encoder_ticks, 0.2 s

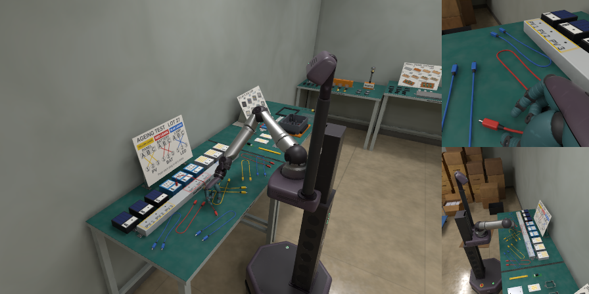R joints 30 71 56 112 -5 13 -36, 388 274 46, -47 38 -80, 62 78 0, 13, tips 15 27 124, 15 66 125, 6 44 74, -10 40 67, -21 39 60. Torso joints 687. Base. Camera -279 1302 1040, 46 -75 -47, -85 -52 0
2390,2853,2685,3326,1991,2194,1635,13,15,27,124,15,66,125,6,44,74,-10,40,67,-21,39,60,687,0,0,2048

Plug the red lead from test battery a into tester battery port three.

2350,2880,2666,3337,1988,2132,1638,13,15,27,124,14,66,125,6,44,74,-10,40,66,-21,39,60,687,0,0,2048
